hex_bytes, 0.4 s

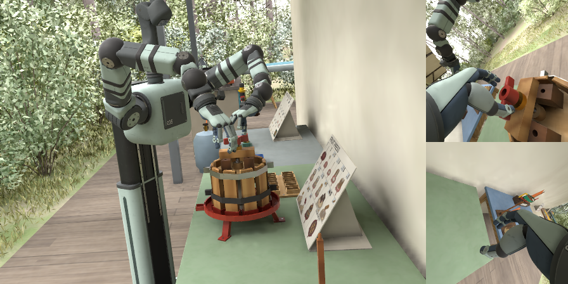R 1 298 1138, 1 100 0, 55 0 -83, 53, tips 13 6 104, 20 72 105, 6 72 105, -8 34 55. L 47 354 1484, -24 93 -27, 64 36 68, 58, tips 13 -4 104, 20 -74 106, 5 -74 105, -8 -34 55. Base. Camera 686, -2 24 97, 99 10 0

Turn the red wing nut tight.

8078058028008008005748008008008008008008008008008008008006B16458A48008008004AA800800800800800800800800800800800800800800800
